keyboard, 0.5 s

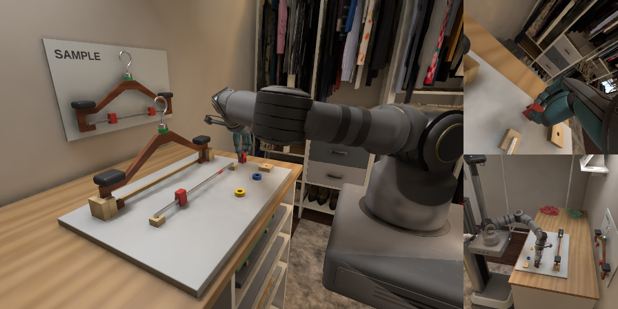R 35 266 773, 0 100 0, 60 0 80, 14, tips 13 25 104, 17 51 105, 4 51 105. Base. Camera 1166, 0 33 94, 100 0 0

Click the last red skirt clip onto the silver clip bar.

> a19 r21 s27 q18 x14
